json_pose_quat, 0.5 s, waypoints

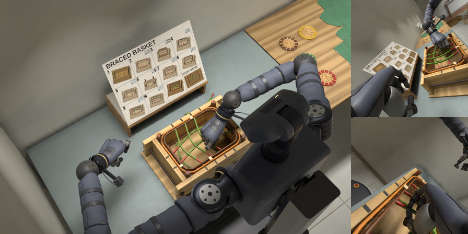R 325 -24 888, -3 12 -99, -23 97 12, 0, tips 18 37 106, 19 53 108, 6 45 62, -10 43 56, -20 38 54. L 437 315 1023, 13 -28 -95, -39 87 -31, 8, tips 18 -30 107, 18 -63 108, 6 -43 74, -10 -41 66, -21 -39 59. Base. Camera -218 554 2410, 42 -30 -86, -59 -81 0
{"right": {"position": [0.325, -0.024, 0.888], "rotation": [0.007, 0.115, -0.991, -0.061], "gripper": 0.000, "thumb": [0.018, 0.037, 0.106], "index": [0.019, 0.053, 0.108], "middle": [0.006, 0.045, 0.062], "ring": [-0.010, 0.043, 0.056], "little": [-0.020, 0.038, 0.054]}, "left": {"position": [0.437, 0.315, 1.023], "rotation": [0.033, -0.209, 0.965, -0.153], "gripper": 0.008, "thumb": [0.018, -0.030, 0.107], "index": [0.018, -0.063, 0.108], "middle": [0.006, -0.043, 0.074], "ring": [-0.010, -0.041, 0.066], "little": [-0.021, -0.039, 0.059]}, "base": [0.000, 0.000, 0.000]}

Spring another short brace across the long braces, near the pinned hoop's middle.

{"right": {"position": [0.319, -0.023, 0.886], "rotation": [0.002, 0.111, -0.992, -0.060], "thumb": [0.020, 0.055, 0.095], "index": [0.023, 0.036, 0.095], "little": [-0.019, 0.038, 0.054]}, "left": {"position": [0.438, 0.315, 1.022], "rotation": [0.032, -0.210, 0.965, -0.152], "gripper": 0.009, "index": [0.018, -0.063, 0.107], "middle": [0.006, -0.044, 0.073], "ring": [-0.010, -0.041, 0.065], "little": [-0.021, -0.038, 0.058]}}
